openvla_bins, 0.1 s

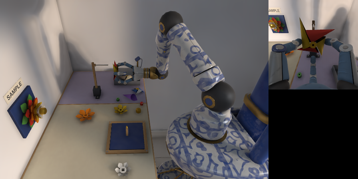R -97 -90 984, -100 1 -2, -3 -12 99, 68, tips 0 -43 147, 37 21 146, -34 20 146. Base. Camera 660, 0 -80 -59

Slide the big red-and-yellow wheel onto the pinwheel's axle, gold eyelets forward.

125 122 124 127 127 126 95 128 128 128 128 128 128 128 128 128 128 128 128
